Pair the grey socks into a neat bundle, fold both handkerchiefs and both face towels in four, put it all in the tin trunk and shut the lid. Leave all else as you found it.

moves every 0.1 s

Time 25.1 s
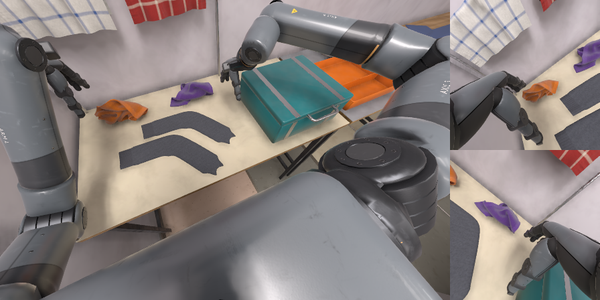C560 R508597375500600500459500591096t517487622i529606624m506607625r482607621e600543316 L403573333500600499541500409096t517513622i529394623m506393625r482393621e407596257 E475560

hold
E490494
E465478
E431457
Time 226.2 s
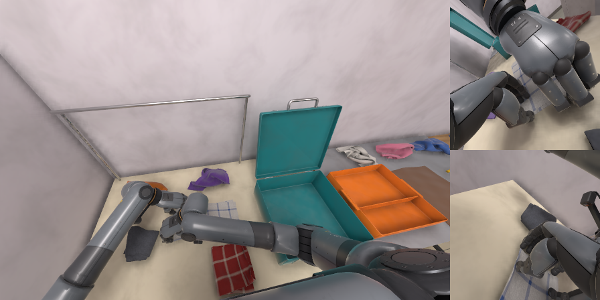C545 R453668296500600500402500482028t517524623i526569624m506569625r485569621e562620279 L451668320505600501402505482028t517475624i526430625m506431625r485431621e408616232 E490545

Li500501500
hold
Rt500502500i500499500m500499500r500499500 Lt500498500i500502500m500502500r500501500
R501501501t500504500r501494500 Lt500496500
Rt500502500i500499500m500498500r500497500 L501502500t501492498i500504499m500503499r500503500
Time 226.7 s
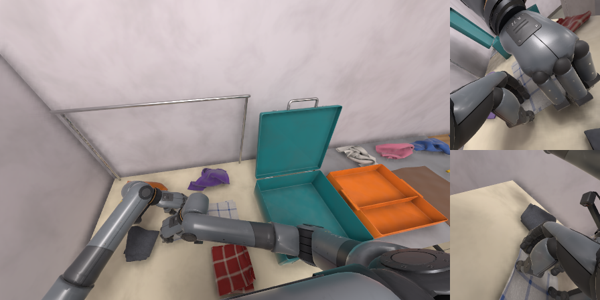C545 R453668296499600500402499482025t517526623i525568624m506568624r486566621e562620279 L451668320505600501402505482025t517474624i525432625m506432625r486432621e408616232 E490545

R502501501t500502500i500499500m500499500r500496500 Lt501487497i500506499m500503499
Rt501507498i500496499m500498499r500497500 L502502501t501491498i500504499r501506500
R502501500t501512497i499493499m500497499 Lt501493498i500504499m500502499
R502501500t501511497m500497499 L501500500t500495499i500504499m500503500r500504500
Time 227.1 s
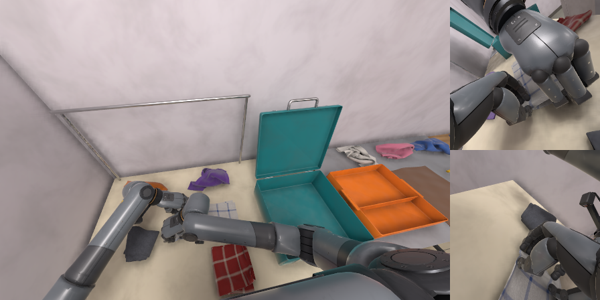C545 R454668296499600500402499482013t517534621i525563624m506565624r486562621e563620278 L452668320505600501402505482010t518463621i525438623m506435623r486438621e408617232 E490545

Rt501508498i500496499m500497499r500499500
R501500501i500497499m500497500r500498500 L501500500t500497500m500502500r500502500
R502500501t500503500i500497499r500498500 L501500500t500497500i500502500m500502500r500502500
Rm500498500r500498500 L502500500i500502500m500502500r500502500
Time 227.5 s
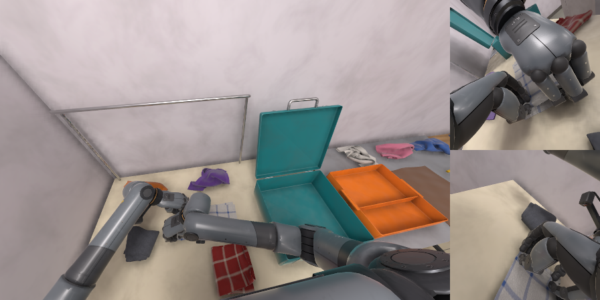C545 R455668296499600500402499482005t518540620i525560623m506562623r486561621e564619278 L452668320505600501402505482004t518460621i525441623m506438624r486440621e408617232 E490545

R501500500t500502500i500498500m500498500r500498500 Lt500497500i500503500m500503500r500502500
R501500500t500503500i500498500m500498500r500498500 L501500500t500497499r500503500
R502500500i500497500m500498500r500498500 Lt500497499i500503500m500503500
Rt500503499m500498499r500498500 L501500501t500496499r500503500
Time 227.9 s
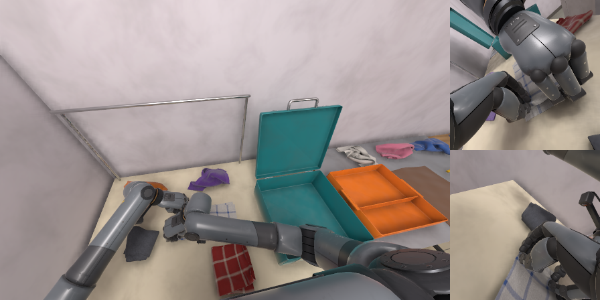C545 R455668296499600500402499482001t517541621i525558623m506560624r486558621e564619278 L453668320505600501402505482000t518458621i524443623m506441624r487443621e408617233 E490545

R502500500t501504499i500496500m500497500r500497500 Li500503499m500502499
L501500500i500503499m500502499r500502500
Ri500496499 L501500500t500496499i500504499
Rt501505499i500496499m500497500r500498500
Ri500495498m500497499 Lm500501500r500501500
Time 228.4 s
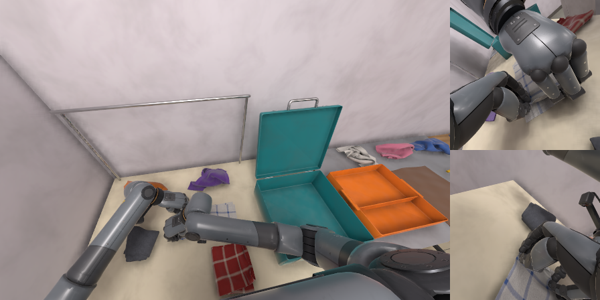C545 R456668296499600500402499482000t517542621i524557624m506557624r487555621e565619278 L453668320505600501402505482000t517456621i524443624m506443623r487445621e408617233 E490545

Rr500498500 Lm500502500
Rt501506498
Rm500498499 Lt501496499i500505499r500501500
hold
Lt501495498
Lm500502500r500501500
L500500500499500503500t501496499m500501500
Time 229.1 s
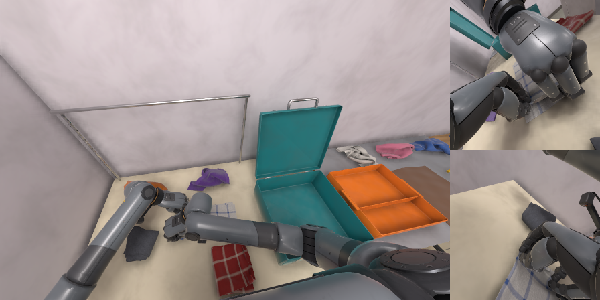C545 R456668296499600500402499482000t517542621i524557624m506557624r487554621e565619278 L453668320505600501402505482000t517457621i524444624m506445623r487447621e408617233 E490545

L501499500499500506500
L501499501499500508500t500499500i500503499r500499500e502501505
L501499501499500508500t500505501i500499500m500498501r500496500
L502499500498500508500t500508502i500497500m500496501r499494500
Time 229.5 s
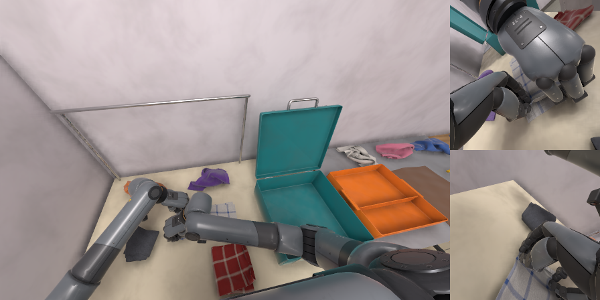C545 R456668296499600500402499482000t517542621i524557624m506557624r487553621e564619278 L453668320494600499402494482000t517459622i524444624m506444624r487445621e409617235 E490545

L501499500498500507500t500509502i500496501m500495501r499494500
L501499500499500504500t500507501i500496500m500496500r500495500
L500500500i500497500
Lm500499500
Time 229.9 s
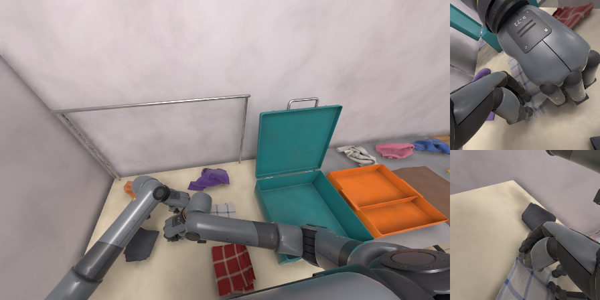C545 R456668296499600500402499482000t517542621i524557624m506557624r487553621e565619278 L453667320488599498402488482012t517467623i525439624m506439624r486439621e409617236 E490545

Lt500502500i500497500m500498500r500497500
hold
Lt500503500i500496500m500497500r500497500
Lt500503500i500496501m500497500r500498500
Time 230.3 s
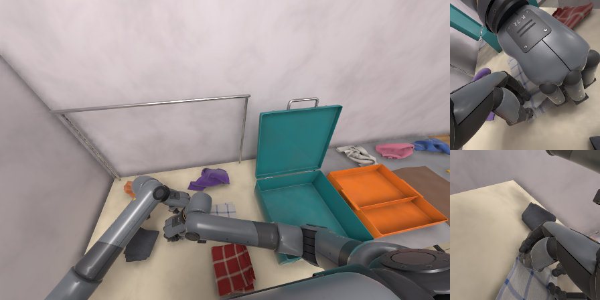C545 R456668296499600500402499482000t517542621i524557624m506557624r487553621e565619278 L453667320488599498402488482017t517470623i525437624m506437624r486436621e409617236 E490545

L499500500t500503500i500495501m500496500r500497500
Lt500503500i500495501
L500500500t500503500i501494500m500497500r500497500
L500500500t500503500i501493500m500497500r500497500
